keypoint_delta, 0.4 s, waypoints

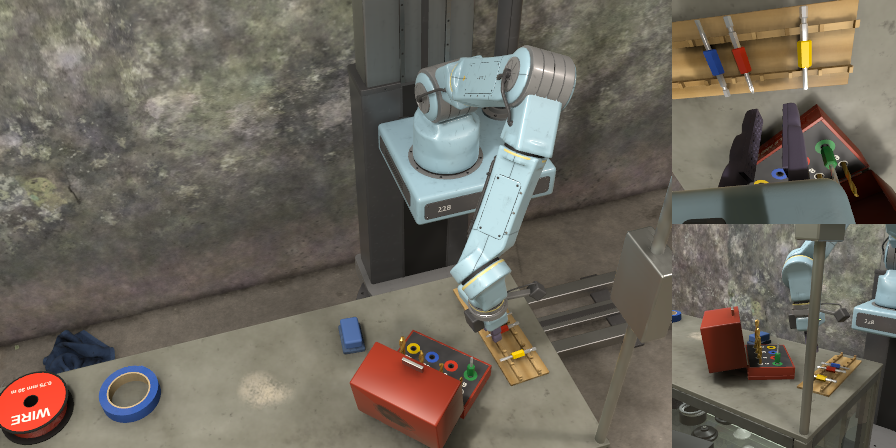R 217 1179 925, 20 98 7, 42 -2 -91, 21. Camera 1250, -5 69 73, 100 7 0

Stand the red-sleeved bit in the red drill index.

R465540507592451542590452542
